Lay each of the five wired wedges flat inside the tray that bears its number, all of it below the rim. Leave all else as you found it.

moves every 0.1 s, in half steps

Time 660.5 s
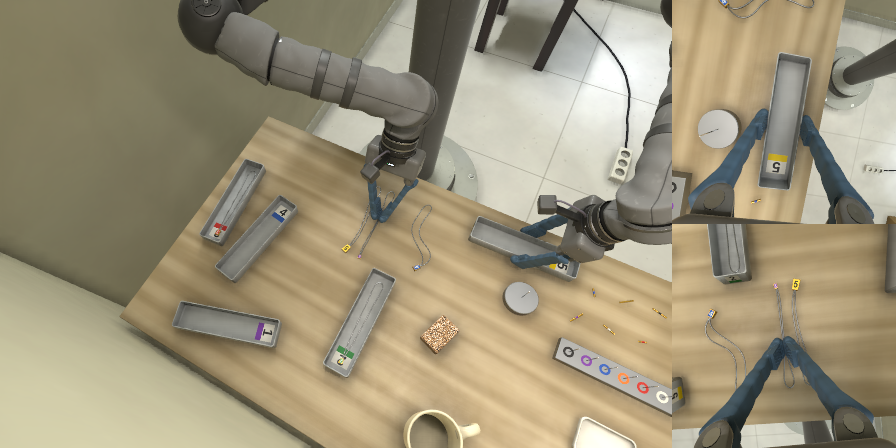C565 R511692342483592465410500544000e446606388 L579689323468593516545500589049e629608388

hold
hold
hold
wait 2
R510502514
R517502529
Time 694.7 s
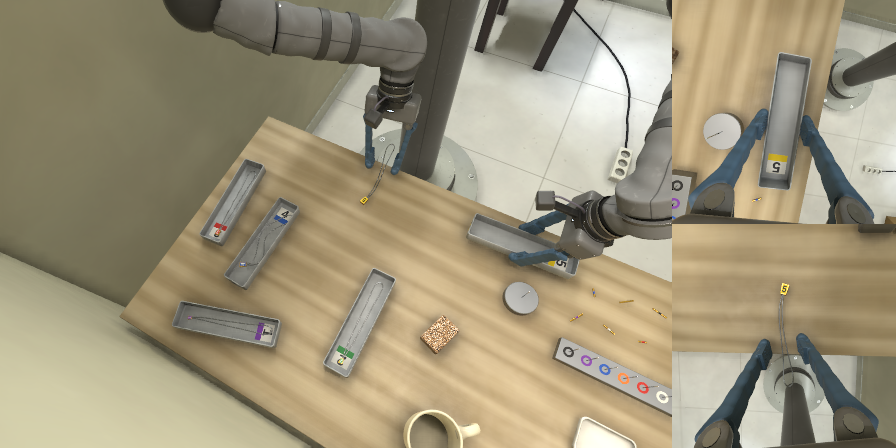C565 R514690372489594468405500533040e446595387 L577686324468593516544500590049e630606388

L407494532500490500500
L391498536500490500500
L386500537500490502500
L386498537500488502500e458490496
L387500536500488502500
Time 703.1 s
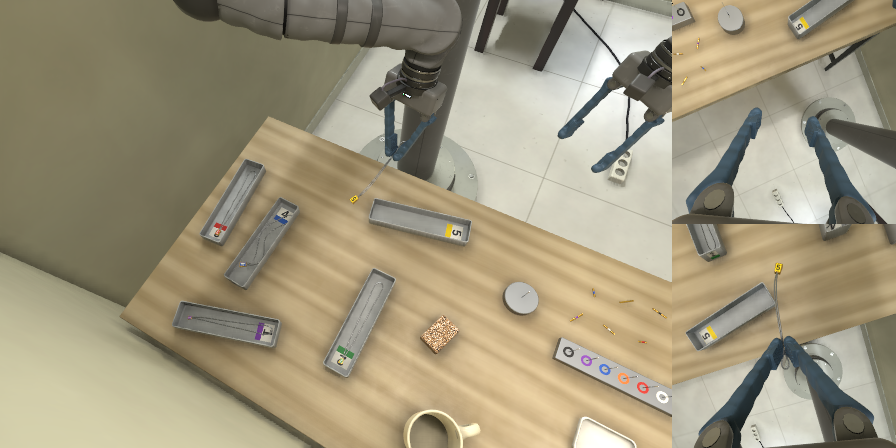C565 R520673367481596477424501564002e452587382 L602662358469593483452500588070e668545413

R532492455501544496500
R532492455499544496500
R530496455499544496500
R530498455500544498500
R530498455501544498500
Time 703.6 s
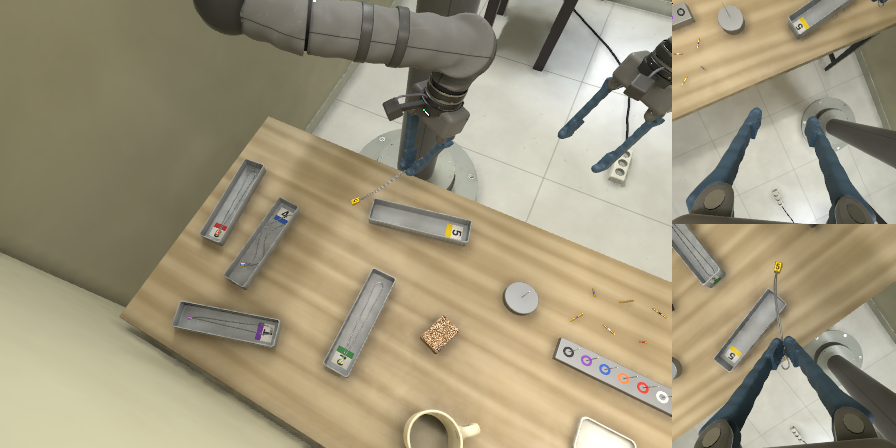C565 R527671357477596485449502586002e461590377 L602662359469593483452500588070e668545413

R532500455501544498500
R532502455501544496500
R532506455499544496500
R532508455499544496500
R532510455500544498500
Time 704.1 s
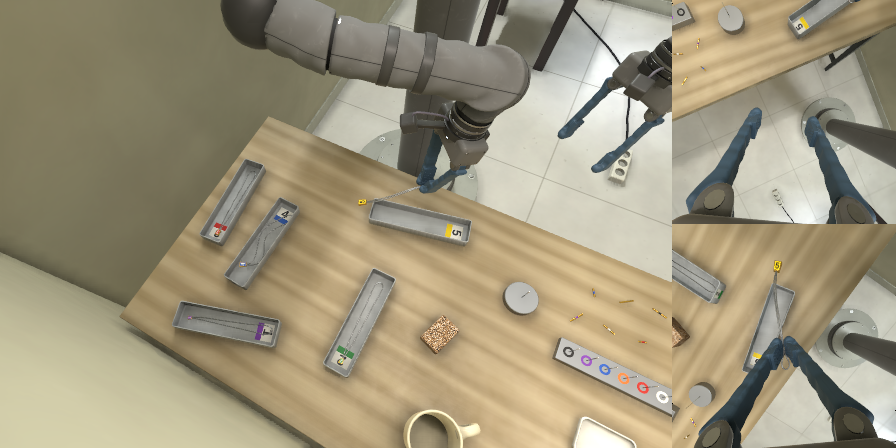C565 R534672348476597493479502598002e470593374 L602662359469593483452500588070e668545413

R532510455501544498500
R532512455501544498500
R531512457501544496500
R528512462499538496500
R523512467500532498500
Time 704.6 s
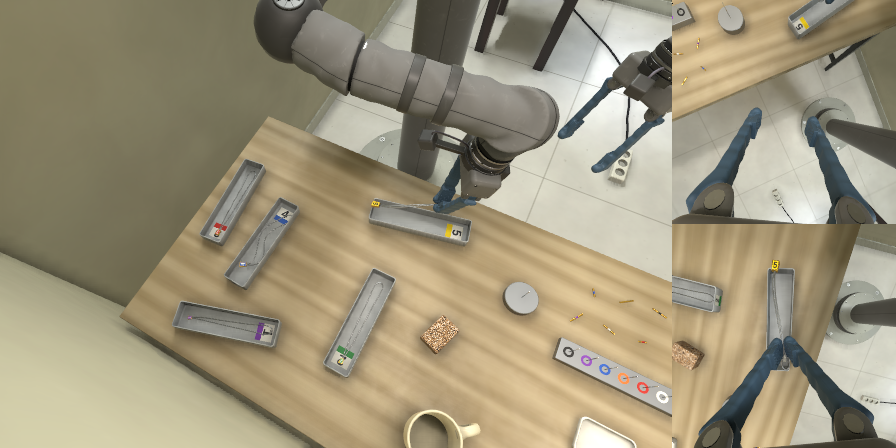C565 R540674338477597503512500599002e480597371 L602662358469593483452500588070e668545413

R517516477500522498500
R513524484500514498500
R506540490
R503556495498502500500
R500552500
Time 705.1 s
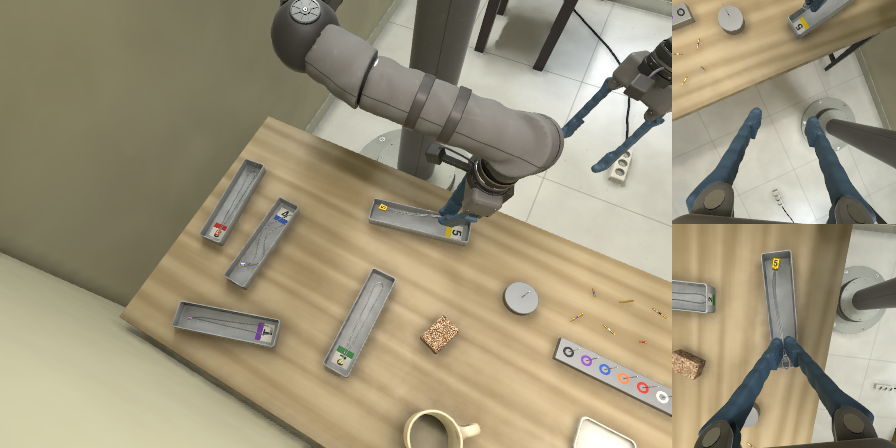C565 R543681335478597505522500597002e485602371 L602662359469593483452500588070e668545413

R500536500
R498518500
hold
hold
hold
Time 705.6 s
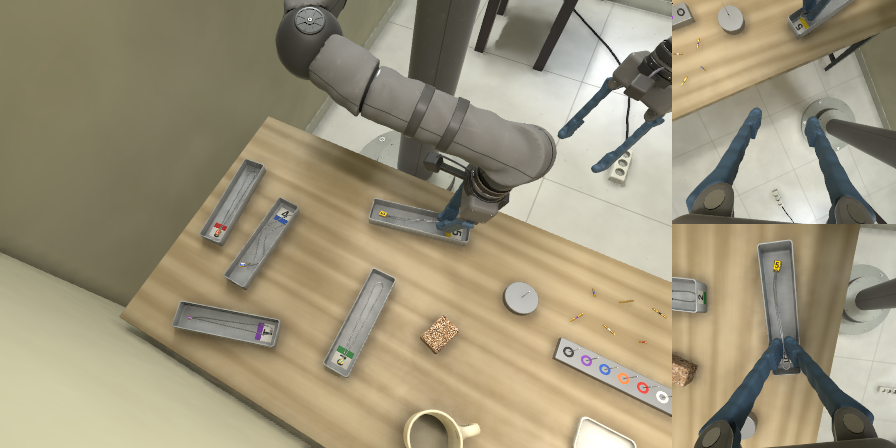C565 R543686335478597505522500597002e485605371 L602662359469593483452500588070e668545413

hold
hold
hold
hold
hold
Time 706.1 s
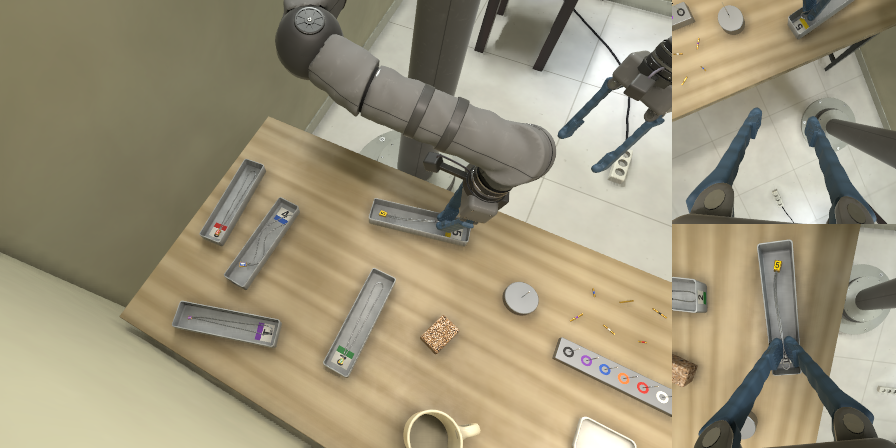C565 R542686335478597505522500597002e485605371 L602662359469593483452500588070e668545413

hold
hold
hold
hold
hold
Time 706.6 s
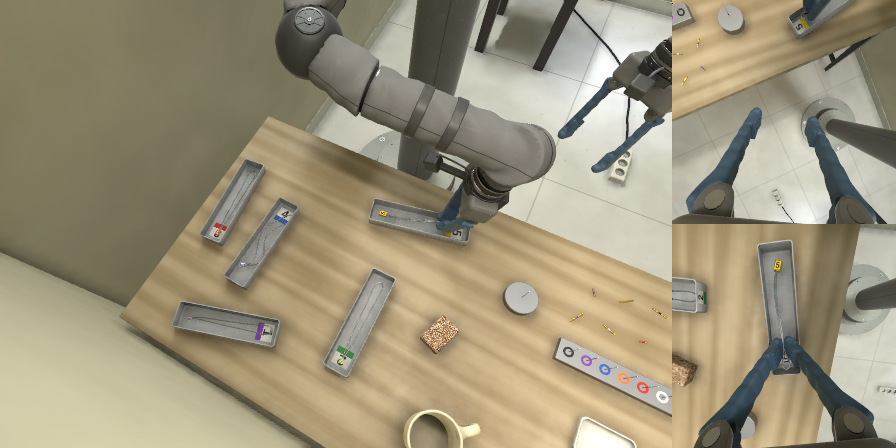C565 R542686335478597505522500597002e485605371 L602662359469593483452500588070e668545413

hold
hold
hold
hold
hold
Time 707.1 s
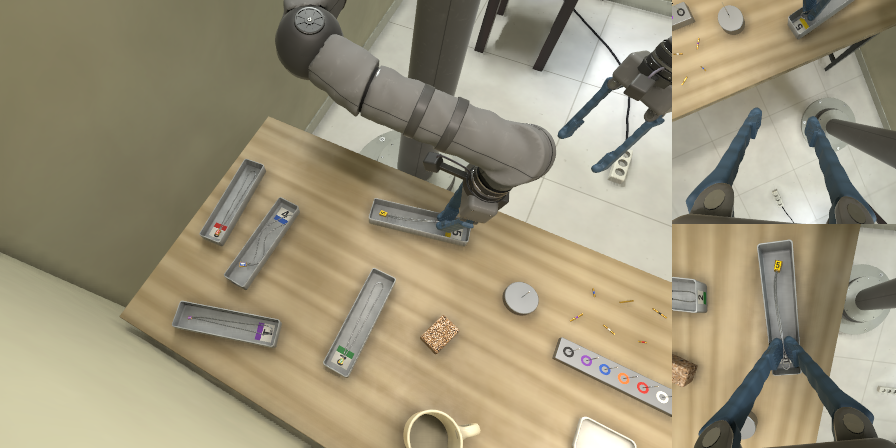C565 R542686335478597505522500597002e485605371 L602662359469593483452500588070e668545413

hold
hold
hold
hold
hold
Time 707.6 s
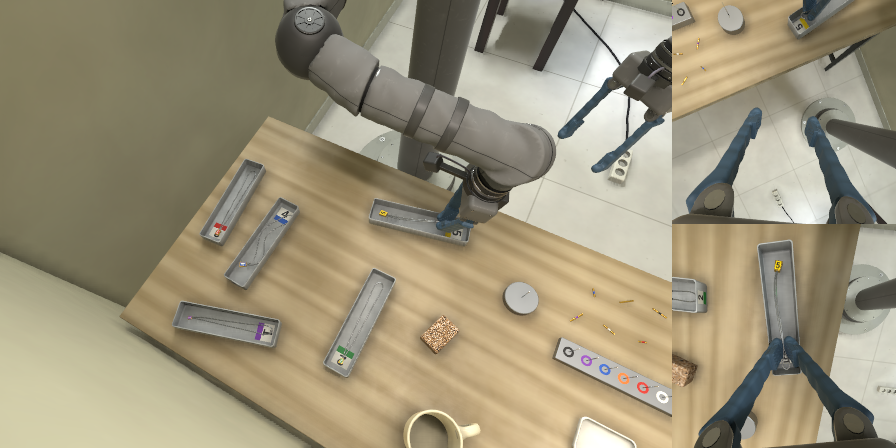C565 R542686335478597505522500597002e485605371 L602662359469593483452500588070e668545413

R500500500502502500519
hold
hold
R500500500500500500500
hold
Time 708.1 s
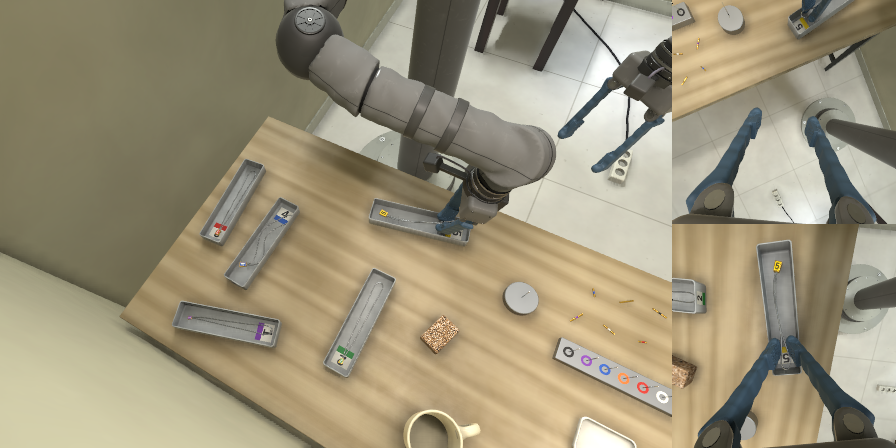C565 R542686335478597506523500597009e485605371 L602662359469593483452500588070e668545413

hold
hold
hold
hold
hold
